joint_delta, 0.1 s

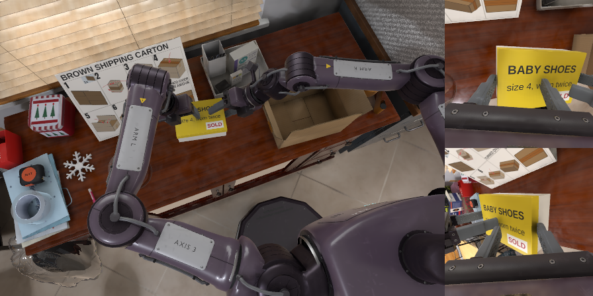R joints 85 9 -91 81 -44 2 -14, 521 205 256, 13 68 -72, -5 -72 -69, 59. L joints 107 56 -110 84 -77 22 -69, 536 316 250, 2 -25 -97, -13 -96 25, 73. Torso joints 763. Base. Camera 189 297 1065, 26 -8 -96, -28 -96 0

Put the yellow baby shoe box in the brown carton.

R530559516557460527510499 L557475465560532533594499 B500500500
